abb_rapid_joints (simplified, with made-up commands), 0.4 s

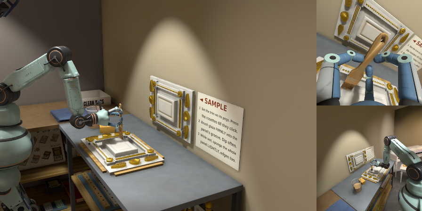R joints 36 48 121 -37 -85 96, 561 -237 186, 100 1 -2, 1 -100 1, 23, tips 0 -22 132, 16 10 132, -16 9 132. Torso joints 316. Base. Camera -118 -1899 755, 46 84 -27, 88 -48 1
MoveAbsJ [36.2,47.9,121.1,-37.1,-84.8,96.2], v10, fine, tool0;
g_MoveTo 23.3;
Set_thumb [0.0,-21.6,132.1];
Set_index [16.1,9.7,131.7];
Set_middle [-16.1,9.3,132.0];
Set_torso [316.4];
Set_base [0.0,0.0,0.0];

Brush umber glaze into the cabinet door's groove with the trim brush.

MoveAbsJ [36.2,48.3,120.8,-37.1,-84.9,96.2], v10, fine, tool0;
g_MoveTo 8.2;
Set_thumb [0.0,-17.4,130.1];
Set_index [14.8,6.0,130.4];
Set_middle [-14.7,5.6,130.6];
Set_base [0.3,0.1,0.0];
